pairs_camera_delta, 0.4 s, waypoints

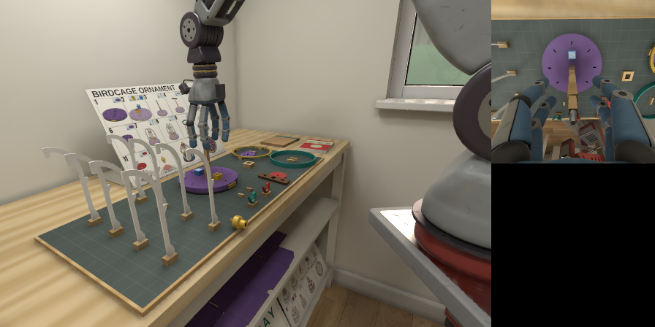R -92 -70 709, 4 94 33, 53 -30 79, 68, tips 19 -46 153, 18 39 154, -18 36 153, -18 -37 154. Base. Camera 1105, -2 -95 -33

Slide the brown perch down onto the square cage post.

position x=+0 y=+0 z=+0 grip=+58 thumb thumb_x=+0 thumb_y=-30 thumb_z=-7 index index_x=+0 index_y=+35 index_z=-7 middle middle_x=+0 middle_y=+38 middle_z=-7 ring ring_x=+0 ring_y=-37 ring_z=-7 | base forward=+0 left=+0 turn_left=+0.0
